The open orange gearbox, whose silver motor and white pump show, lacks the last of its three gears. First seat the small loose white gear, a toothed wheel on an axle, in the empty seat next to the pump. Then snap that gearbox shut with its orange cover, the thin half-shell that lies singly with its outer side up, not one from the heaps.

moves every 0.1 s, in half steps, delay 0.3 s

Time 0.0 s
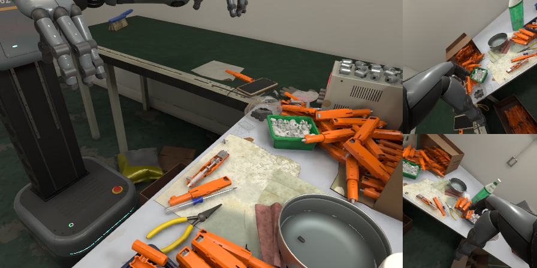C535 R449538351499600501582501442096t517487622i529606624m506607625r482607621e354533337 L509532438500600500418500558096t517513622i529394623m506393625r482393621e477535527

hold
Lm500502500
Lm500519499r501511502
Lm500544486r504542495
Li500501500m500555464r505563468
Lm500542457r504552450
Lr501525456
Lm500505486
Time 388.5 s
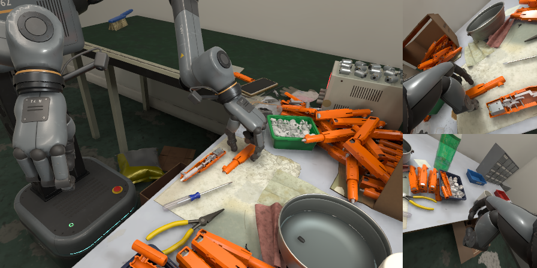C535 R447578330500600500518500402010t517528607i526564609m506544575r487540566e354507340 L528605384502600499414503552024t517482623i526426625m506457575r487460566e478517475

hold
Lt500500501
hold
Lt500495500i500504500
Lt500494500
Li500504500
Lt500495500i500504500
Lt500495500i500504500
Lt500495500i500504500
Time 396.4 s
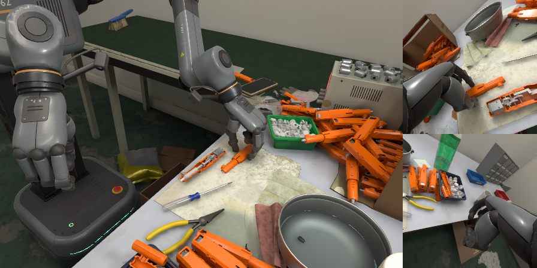C535 R447578330500600500518500402010t517528607i526564609m506544575r487540566e354507340 L528605384502600500415501553013t516476624i525435625m506456575r487460567e478518475

Lt501493498i500506498m500500498r500500498
Lm500500497r500500497
Lt501491498i500507498m500500497
Lm500500497r500500497
Lm500500497r500500497
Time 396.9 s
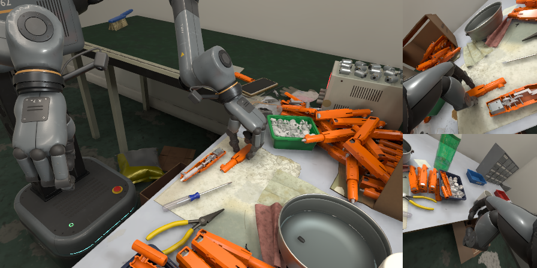C535 R447578330500600500518500402010t517528607i526564609m506544575r487540566e354507340 L528605384502600500415501553010t517474624i525438625m506456574r487460566e478518475

Lm500500497
hold
Lt501495499i500504499
Lt500499500i500501500m500500501r500500501
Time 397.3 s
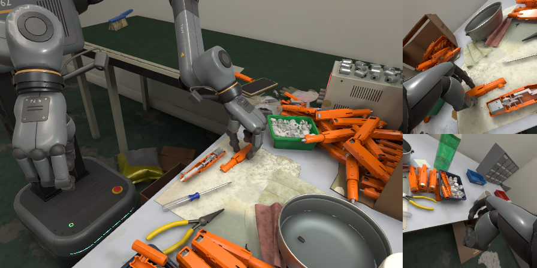C535 R447578330500600500518500402010t517528607i526564609m506544575r487540566e354507340 L528605384502600500415501553010t516474624i525438625m506456569r487460561e478518475

Lt500501500i500499500
Lt500502500i500498500
Lt500502500i500498500m500500501
Lt500503500i500497500
Lt500506500i500494500m500500502r500500501
Lm500500503r500500503
Lt500506500m500500503r500500503
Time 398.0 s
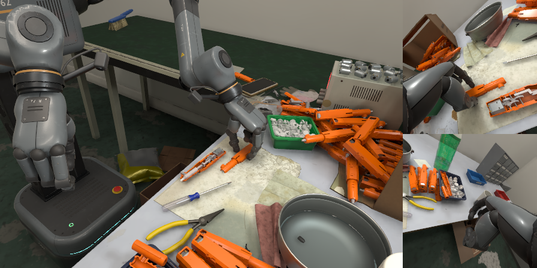C535 R447578330500600500518500402010t517528607i526564609m506544575r487540566e354507340 L528605384502600500415501553013t516475624i525435625m506456570r487460562e478518475

Lt501505500m500500503r500500503
hold
hold
Lr500500501
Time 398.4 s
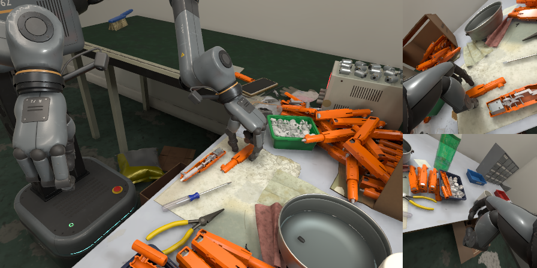C535 R447578330500600500518500402010t517528607i526564609m506544575r487540566e354507340 L528605384502600500415501553020t516480623i526430625m506457574r487460565e478518475

Lt500498501
Lt500494500i499506499
L500498500t501488498i499512497m500500497r500500497
L500490500t500497500i500499500m500500501r500499500
L502482501499498497500m500500501r500500501
L502486501
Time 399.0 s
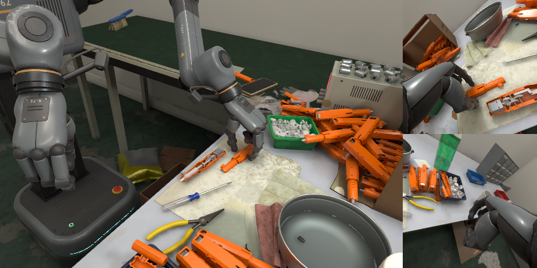C535 R447578330500600500518500402010t517528607i526564609m506544575r487540566e354507340 L528605384502600501415501553014t517476623i525435624m506456574r487460566e478517475

hold
Lt500501500
hold
L500500500t500502500i500498500
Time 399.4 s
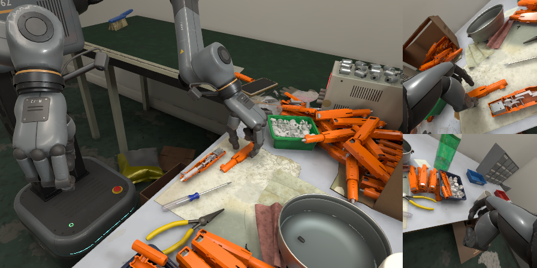C535 R447578330500600500518500402010t517528607i526564609m506544575r487540566e354507340 L528603384503600500415502553016t517477624i526430625m506456575r487460567e478516476

Lt500509501i501489502
Lt500521502i502478502
Lt500530499i503472499
Lt500527497i502476497
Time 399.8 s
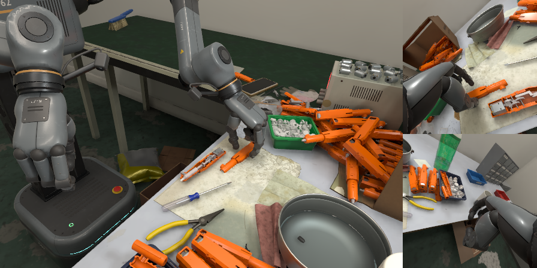C535 R447578330500600500518500402010t517528607i526564609m506544575r487540566e354507340 L528603384503600500415502553021t517479624i526427626m506456575r487460567e478516476

hold
hold
hold
hold
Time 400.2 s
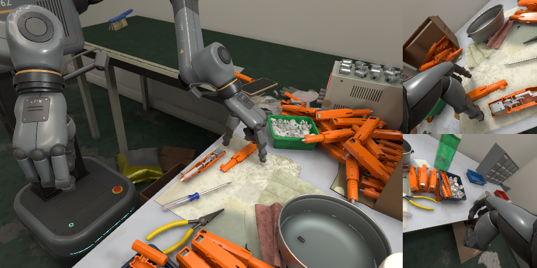C535 R447578330500600500518500402010t517528607i526564609m506544575r487540566e354507340 L528603384503600500415502553067t517510623i529396624m506456575r487460567e478516476

L500500500497498497500t500495501i499509501
L498500499495494496500t500490502i498515501
Lt500488502i499514499
Lt500487498i499512492
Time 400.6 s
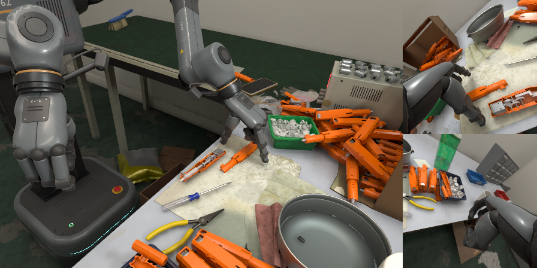C535 R447578330500600500518500402010t517528607i526564609m506544575r487540566e354507340 L528603384504600499415504552068t517512622i529397624m506456575r487460567e478516476

Lt500489493i499512485
Lt500490489i499511486
Lt500489486i499510492
Lt501489490i500503498
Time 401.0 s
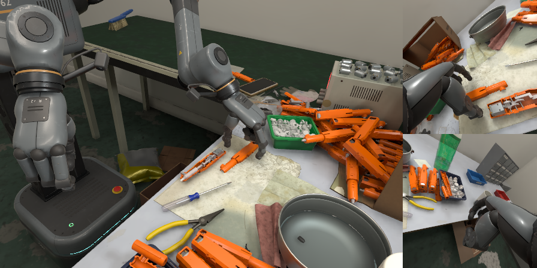C535 R447578330500600500518500402010t517528607i526564609m506544575r487540566e354507340 L528603384504600498414505550041t517495622i527418617m506456575r487460567e478517476

Lt500491494i499504499
Lt500497500i499506498m500500499r500500499
Lt500498500i500502500m500499500
Lt501496499i500504499m500500499
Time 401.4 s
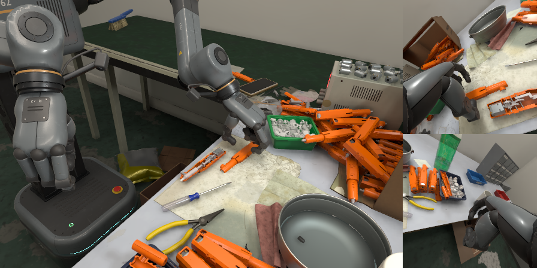C535 R447578330500600500518500402010t517528607i526564609m506544575r487540566e354507340 L528603384504600498414505550024t518482608i526426609m506456575r487460567e478517476

Lt501488496i499509497m500500497r500500497
Lt500499499i500498500m500500501r500500501
Lm500500501r500500501
Lm500500502
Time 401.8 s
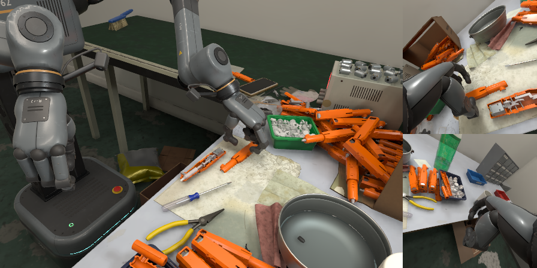C535 R447578330500600500518500402010t517528607i526564609m506544575r487540566e354507340 L528603384504600498414505550016t518477607i526433607m506456574r487460566e478517476

Li500498501
hold
hold
hold
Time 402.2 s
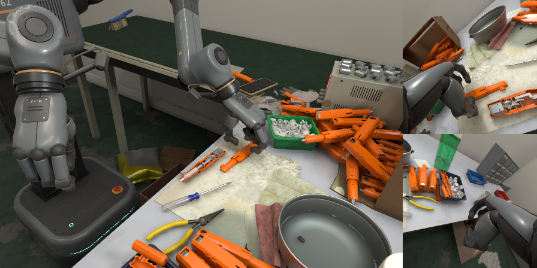C535 R447578330500600500518500402010t517528607i526564609m506544575r487540566e354507340 L528603384504600498414505550020t517479607i526428609m506456575r487460566e478517476

hold
L501512504501508498500
L500524506501514498500
L499526504
L500518500
L498508499
hold
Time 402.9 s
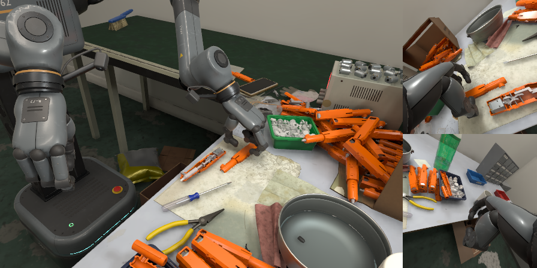C535 R447578330500600500518500402010t517528607i526564609m506544575r487540566e354507340 L528606385505600498417505555020t517479607i526428609m506456575r487460566e479519477

L500500500
hold
L500502500
L500504500
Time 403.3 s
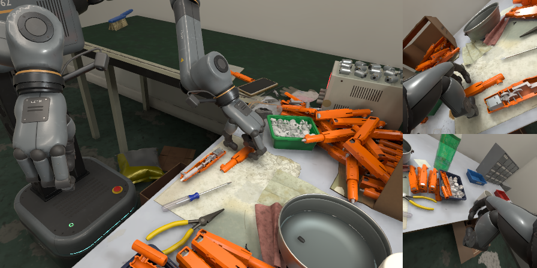C535 R447578330500600500518500402010t517528607i526564609m506544575r487540566e354507340 L528608385505600498417505556020t517479607i526428609m506456575r487460566e479520477

L500504500
L500506500
L500506500
L500506500
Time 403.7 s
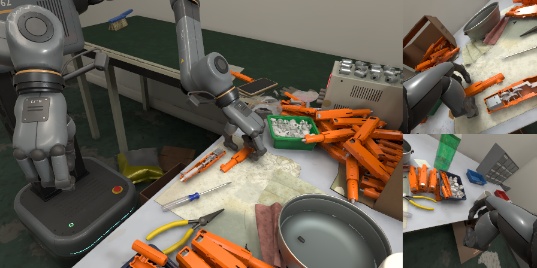C535 R447578330500600500518500402010t517528607i526564609m506544575r487540566e354507340 L528608385505600498417505556020t517479607i526428609m506456575r487460566e479520477

L500506500
L500500500t500501501
hold
hold
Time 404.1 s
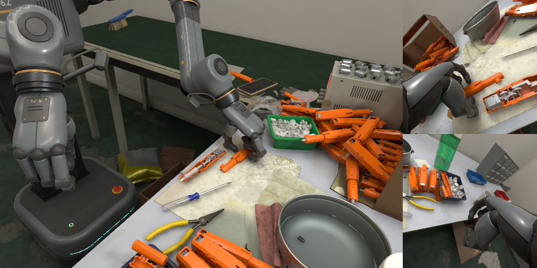C535 R447578330500600500518500402010t517528607i526564609m506544575r487540566e354507340 L528609385505600498417505556020t517479607i526428609m506456575r487460566e479521477

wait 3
Lt500497500i500503500
Lt500495500i500505500
hold
Li500505500
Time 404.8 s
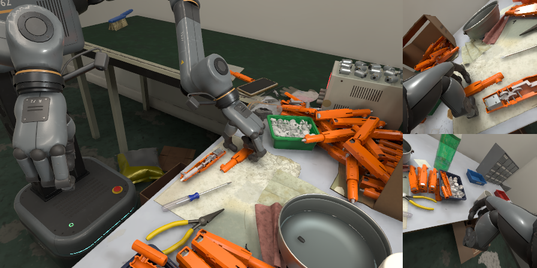C535 R447578330500600500518500402010t517528607i526564609m506544575r487540566e354507340 L528609385505600498417505556020t517479608i526429609m506456575r487460566e479521477

Lt500498500i500505500
Lt500498500i500505500
Lt500499500i500502500
Lt500500499i500501499
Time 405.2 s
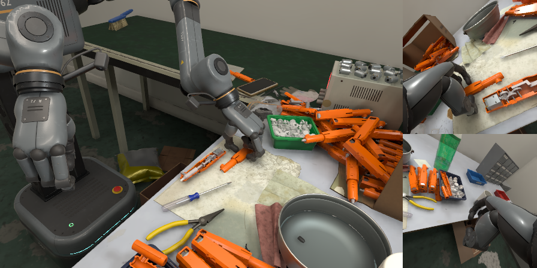C535 R447578330500600500518500402010t517528607i526564609m506544575r487540566e354507340 L528609385505600498417505556012t517475608i526435609m506456575r487460566e479521477

Lt500497499i500503498m500500497r500500497
Li500504498
Lt501495499i500505498m500500497r500500497
L500502500i500506498m500500497r500500497
Lm500500497r500500497
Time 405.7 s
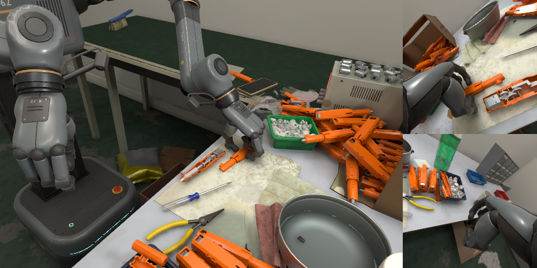C535 R447578330500600500518500402010t517528607i526564609m506544575r487540566e354507340 L528609385505600498417505556011t517474607i525437608m506456573r487460565e479521477

Lm500500497r500500497
Lt501496498m500500497r500500497
hold
Lm500500497r500499498
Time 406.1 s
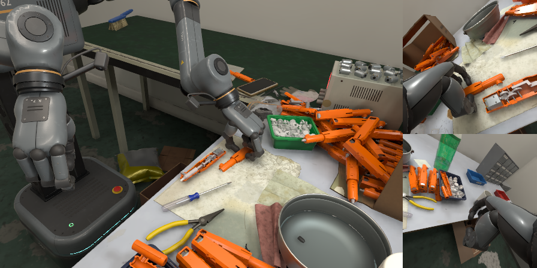C535 R447578330500600500518500402010t517528607i526564609m506544575r487540566e354507340 L528609385505600498417505556010t517473608i525437609m506456570r487460561e479521477

hold
Lm500500497r500499498
L500502500
L500494500
L500484500m500499499r500498499
L500470500
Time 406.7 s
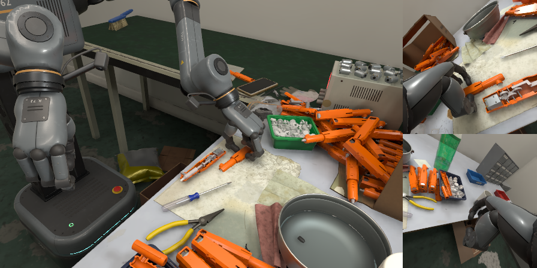C535 R447578330500600500518500402010t517528607i526564609m506544575r487540566e354507340 L528609385505600498417505556010t517473607i525437609m506456565r487459557e479521477

L500462500
L500474500
hold
L500500500502502501500
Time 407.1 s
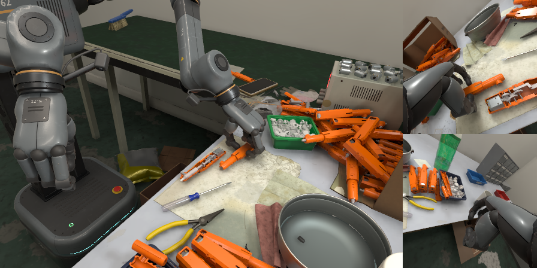C535 R448578330500600500518500402010t517528607i526564609m506544575r487540566e354507340 L528606385505600498417505556010t517473607i525436609m506455563r486457556e479519478

hold
hold
L465498486496496499500
L431498472495494496500e495490490
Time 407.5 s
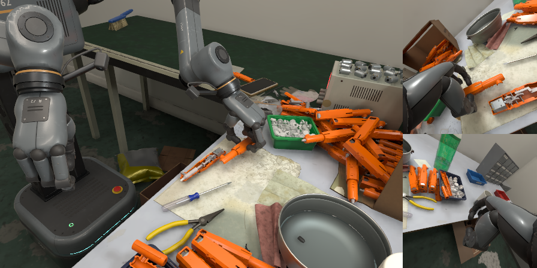C535 R448578330500600500518500402010t517528607i526564609m506544575r487540566e354507340 L528602385505600498417505556010t517473607i525436609m506455563r486457556e479517479

L422498469496494494500
L426498471495496496500
L435502474497498497500
L448506478498498499500
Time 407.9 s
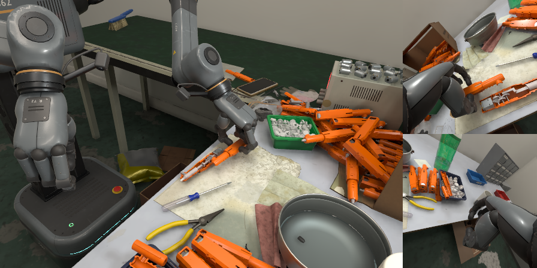C535 R448578330500600500518500402010t517528607i526564609m506544575r487540566e354507340 L518602381507600496416508554010t517473607i525436609m506455563r486457556e478516477

L470506488
hold
hold
hold
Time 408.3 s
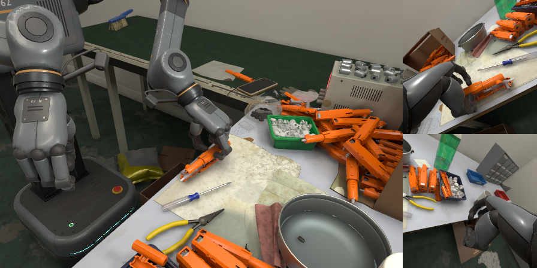C535 R447578330500600500518500402010t517528607i526564609m506544575r487540566e354507340 L506603376509599494415511552010t517473607i525436609m506455563r486457556e478517474

hold
hold
L500504500
L500506500503500499500
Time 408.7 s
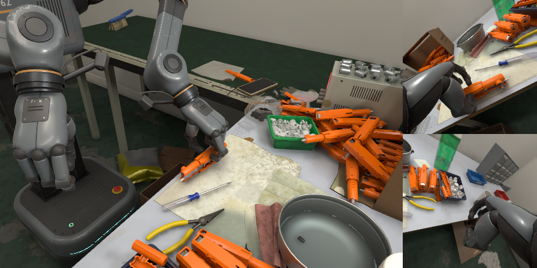C535 R447578330500600500518500402010t517528607i526564609m506544575r487540566e354507340 L505603376509599494415510552010t517473607i525436609m506455563r486457556e478517474

L500508500
L501508498
L500508500
L500508500
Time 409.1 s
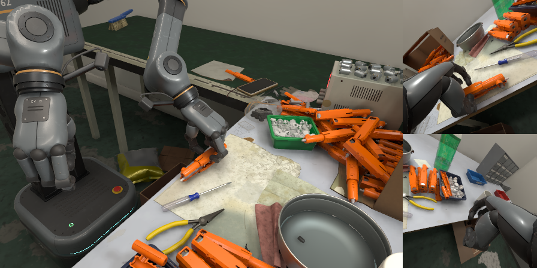C535 R447578330500600500518500402010t517528607i526564609m506544575r487540566e354507340 L505604376509599495415510552010t517473607i525436609m506455563r486457556e477517473

L500508500
L500500500
hold
hold
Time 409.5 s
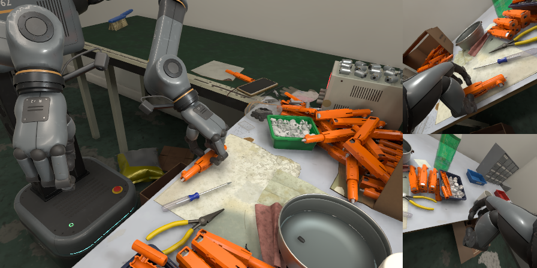C535 R447578330500600500518500402010t517528607i526564609m506544575r487540566e354507340 L505605375509599495415511552010t517473607i525436609m506455563r486457556e477518473

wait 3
L498500499
L498500499500498500500
hold
L498498499
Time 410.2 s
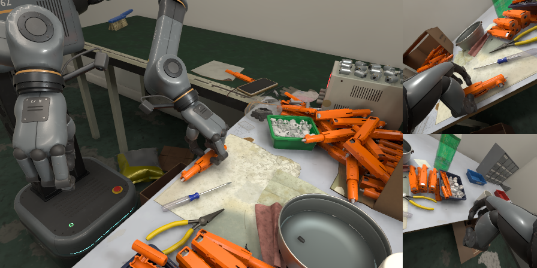C535 R447578330500600500518500402010t517528607i526564609m506544575r487540566e354507340 L505605375509599495415510552010t517473607i525436609m506455563r486457556e477518473

hold
hold
hold
hold
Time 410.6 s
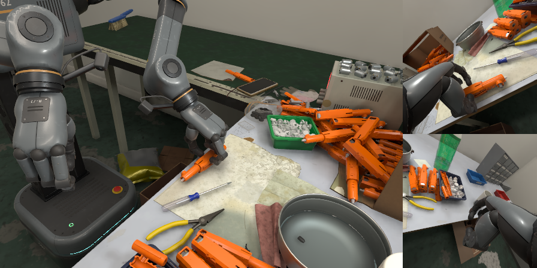C535 R447578330500600500518500402010t517528607i526564609m506544575r487540566e354507340 L505605375509599495415510551010t517473607i525436609m506455563r486457556e477518473

L500502500
L500504500
L500506500
L500506500
L500504500
L500500500
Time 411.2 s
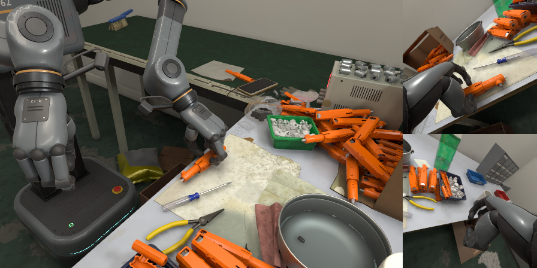C535 R447578330500600500518500402010t517528607i526564609m506544575r487540566e354507340 L505606375509599495415510551010t517473607i525436609m506455563r486457556e477519472

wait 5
Lt500497499i500505498
Lt500499500i500502500
Lt500501500i500499500
Lt500502500
Lt500503500i500498500
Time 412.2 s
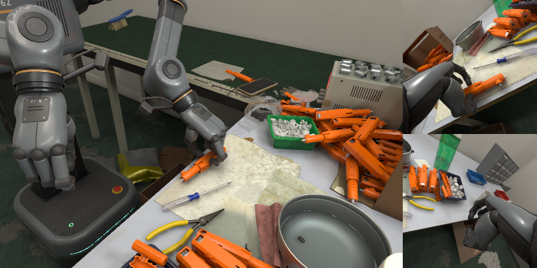C535 R447578330500600500518500402010t517528607i526564609m506544575r487540566e354507340 L505606375509599495415510551010t517473608i525436609m506455563r486457556e477519472

Lt500503500i500497500
Lt500505500i500493500m500500502r500501502
Lt500503500m500501506r500502505
Li500497500m500502507r500503506
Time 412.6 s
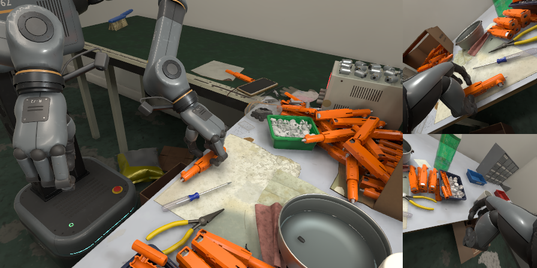C535 R447578330500600500518500402010t517528607i526564609m506544575r487540566e354507340 L505606375509599495415510551014t517476608i526434609m506455563r486457556e477519472

Li500499500m500501507r500502507
Lm500500506r500501505
Lr500500504
hold
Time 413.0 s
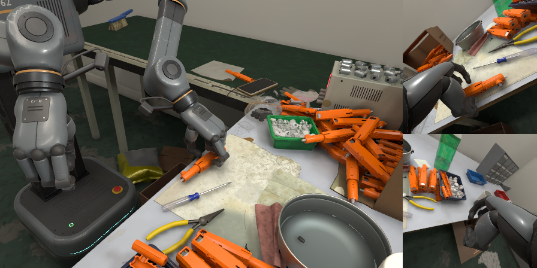C535 R447578330500600500518500402010t517528607i526564609m506544575r487540566e354507340 L505606375509599495415510551019t517479608i526429609m506457569r487459561e477519472

hold
L500484500m500500501
L500468500498500499500
L500466500497506497500
L500472500496512494500
